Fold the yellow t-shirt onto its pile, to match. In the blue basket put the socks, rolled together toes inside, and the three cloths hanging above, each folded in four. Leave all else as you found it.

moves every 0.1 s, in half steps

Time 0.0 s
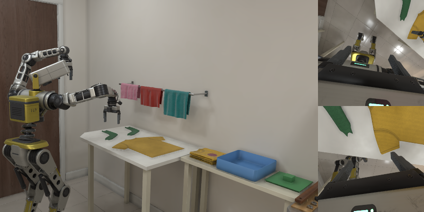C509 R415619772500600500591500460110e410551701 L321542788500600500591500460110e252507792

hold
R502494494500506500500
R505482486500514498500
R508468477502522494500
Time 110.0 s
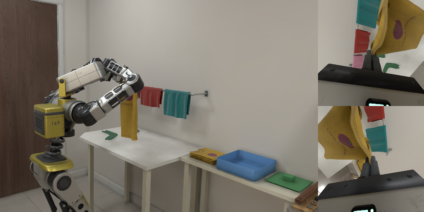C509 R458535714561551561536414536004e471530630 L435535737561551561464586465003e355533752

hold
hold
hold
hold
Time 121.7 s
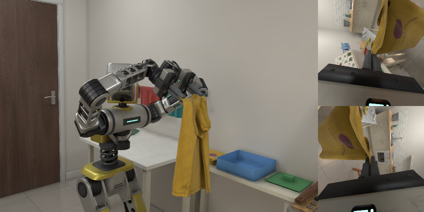C509 R527535522566550444539414468004e445530502 L549535546566551444462586533003e557533628

R502500502 B500500471
B501500487
R504500502 L502500502 B509500498
L502500502 B524500501
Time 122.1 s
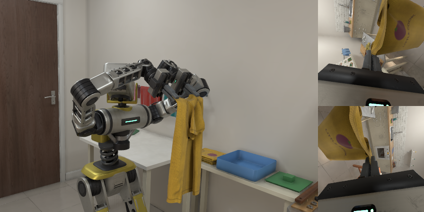C509 R523535518563550440537413466004e440530502 L545535541563550441464586535003e559533621

B540500501
B550500500
B553500500
B548500500
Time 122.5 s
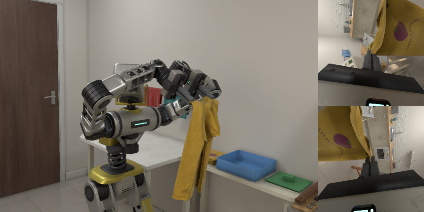C509 R538535504563550441537414466004e455530489 L560535527563551441463586535003e573533609

R498498502 B537500500
B520500500
B506500501
B500500504
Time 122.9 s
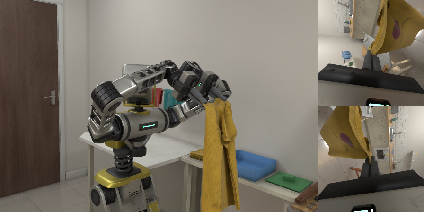C509 R546536496563551441537414466004e463530481 L568536520563551441463586535003e580533601

B501500510
B505500516
B508500521
R502500500 L502500500 B510500526
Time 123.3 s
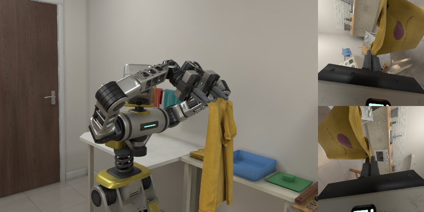C509 R551535499565550443538414468004e468530480 L572535523565550444462586533003e581533605

B511500532
L502500502 B513501537
B515501542
B516501547
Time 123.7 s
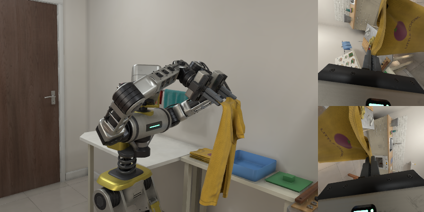C509 R564535504571550451542414472004e484530477 L583535531571550451459586529003e583533613

B517501551
R500500502 B519501555
B521501560
B522501564
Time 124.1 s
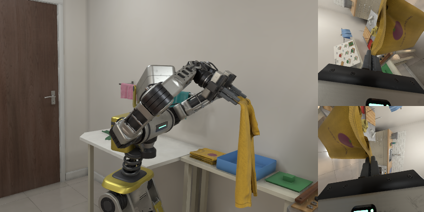C509 R583535515578550463546414479004e509530475 L597535545578550463455586522003e584533626

B523501567
L500500502 B524501570
B525502574
B526502577
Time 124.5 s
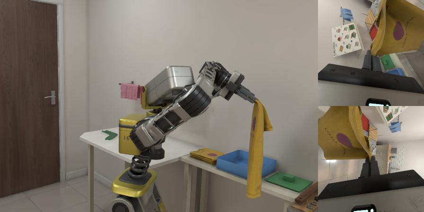C509 R604535533584550480549414489004e539530478 L611535565584550480451586512003e581533641

B527502579
R500500502500498500500 L500500502500498500500 B527502581
B528502583
B529502585
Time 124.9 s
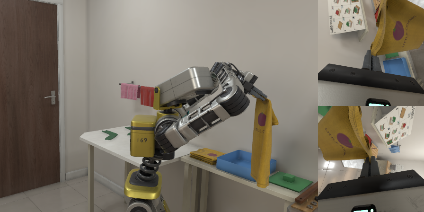C509 R620535556586550499550414499004e573530490 L621535588586550499450586501003e575533659

B530503586
B530503587
B529502588
B529502588
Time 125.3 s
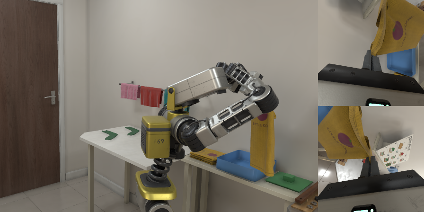C509 R635535592583550524548414514004e605530512 L627535623583551524451586487003e564533675

B530502588
B530503587
B529503586
B529502585
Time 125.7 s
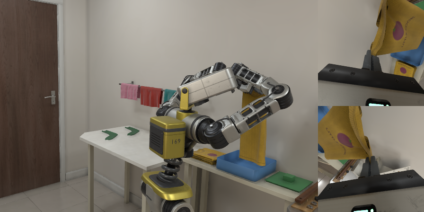C509 R639535626574550544543414526004e631530541 L623535654574551544456586475003e548533688

R498498500 B529502584
B528502582
B527502579
B526502577
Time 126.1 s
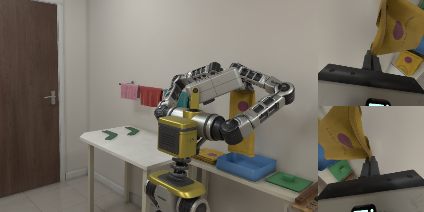C509 R636535654563550559537414535004e647530574 L614535678563551559463586466003e532533696

B525502574
B524501571
B523501568
B522501564
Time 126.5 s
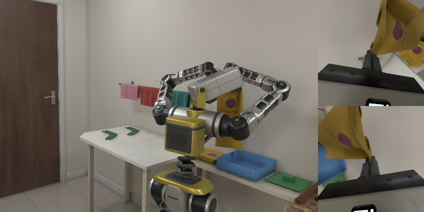C509 R624535684547550573527414542004e655530605 L597535702547550573472586458003e516533700

B521501560
L500500500 B519501556
R502500498 B517501552
B516501547
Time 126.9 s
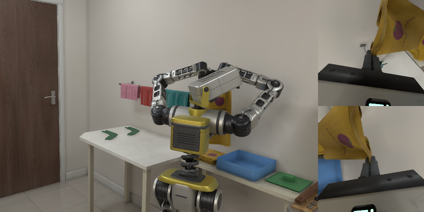C509 R613535703534550579519414546004e656530630 L583535716534550579480586454003e503533700

B515501543
L502500500 B513501538
B511500532
B509500527
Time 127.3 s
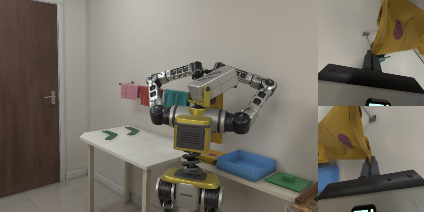C509 R603535715524550583514414548004e654530647 L572535725524551583485586452003e494533699

B507500522
B506500517
R500500498 L502500498 B504500511
R502500498 B502500506
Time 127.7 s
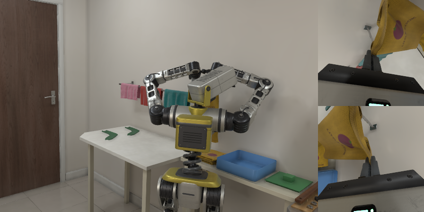C509 R598535720520550584511414549004e653530655 L566535728520550584488586451003e490533698

hold
hold
hold
hold
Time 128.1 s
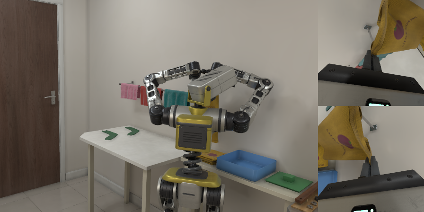C509 R598535720520550584511414549004e653531656 L566535728519550584488586451003e490533698

hold
hold
hold
hold
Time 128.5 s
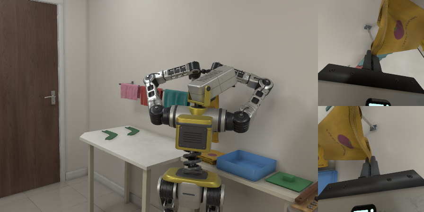C509 R598535720520550584511414549004e653531656 L566535728519550584488586451003e490533698

hold
hold
hold
hold
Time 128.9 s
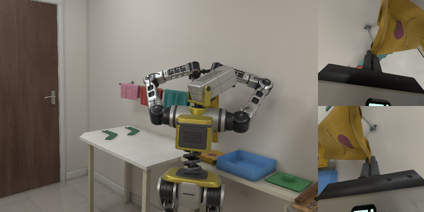C509 R598535720520550584511414549004e653531656 L566535728519550584488586451003e490533698

hold
hold
hold
hold
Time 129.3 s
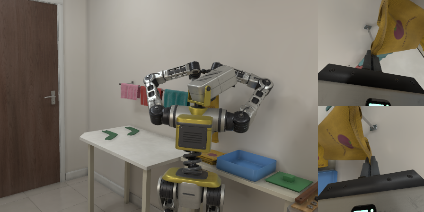C509 R598535720520550584511414549004e653531656 L566535728519550584488586451003e490533698

hold
hold
hold
hold
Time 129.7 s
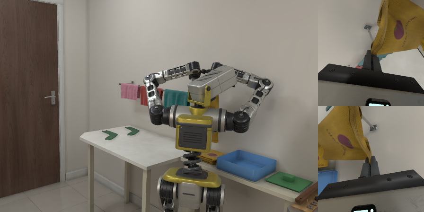C509 R598535720520550584511414549004e653531656 L566535728519550584488586451003e490533698

hold
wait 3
R498502506498494500500 L500502500498494500500
R495506512498488498500 L498506498498488498500e509484491
R495508518496482498500 L498508496498482498500e509472483
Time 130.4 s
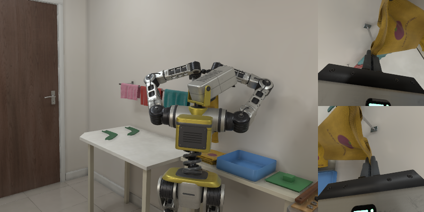C509 R597536721516551584509414550004e654532656 L566536728516551584490586450003e491532698

R491510519496478496500 L496510496496478496500e514468477
R490510521496474496500 L496510496494474496500e518468477
R490512521496474498500 L496510496494474496500e522468476
R490510521496474498500 L498510496496476496500e522468476
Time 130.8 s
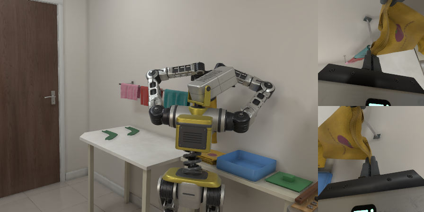C509 R595538726503553585497416553004e657536657 L565538727503553584502584446003e495525693

R488512521496476496500 L496512496496476496500e522470476
R488512521496476496500 L496512494494476498500e524472474
R490512521496474496500 L496510494494474498500e526474474
R490510521494474498500 L498510494496474496500e526474474
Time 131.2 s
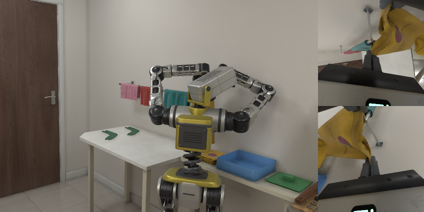C509 R593541730489556582485417554004e658540658 L565541726489556582514582445003e500519687

R490510521494476498500 L498512494496476496500e526476474
R490512521496476496500 L496512494494476496500e526478474
R491512519496474496500 L496510494494476496500e526480474
R491512519496474498500 L496510494496476496500e528482472
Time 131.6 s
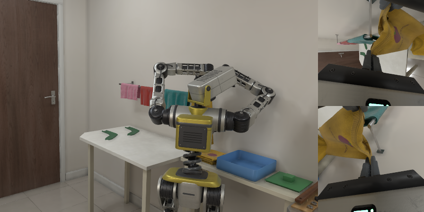C509 R591543734478559578474420554004e659544660 L564543725477559577525580446003e505514682

R491512519496476498500 L498512494496476498500e530484472
R491510519496476496500 L498512494496474496500e532486476
R491510519496476496500 L499510492494474496500e529492484
R491512519496476496500 L497510492494476496500e527494484
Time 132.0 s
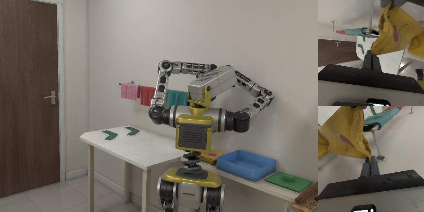C509 R589545739464562569461422550004e658547663 L564545723464563569539577450003e512511677

R491512519496476496500 L496512494496476496500e527494482
R491510517496476498500 L498510494496478496500e527498488
R493508514496480498500 L498508494496480498500
R495508512496484498500 L498508494496484498500
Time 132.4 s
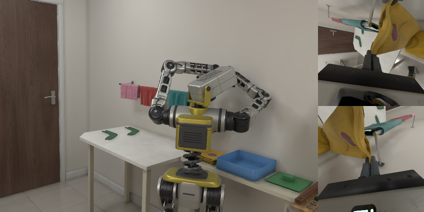C509 R587548743455565560452425545004e655550667 L563548722455566560548575455003e517511675

R495506510498488498500 L498506496498488498500e517500493
hold
R500500500500498500500 L500500498500498500500
hold
